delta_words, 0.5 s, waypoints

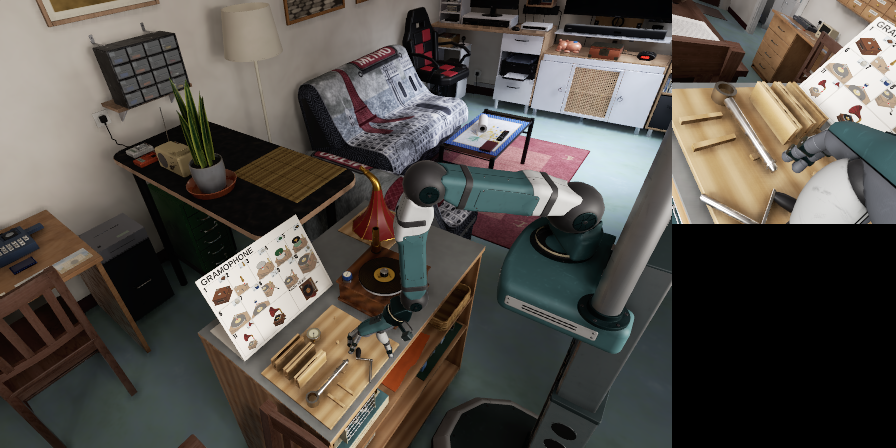R 26 1035 732, -4 99 -16, -97 0 23, 96, tips 15 -12 123, 24 105 124, 6 105 125. Base. Camera 1107, -4 60 80, 100 7 0

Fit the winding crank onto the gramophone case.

R right 0 tipaway 0 close 27t500519502i500484501m500487500 B500500500
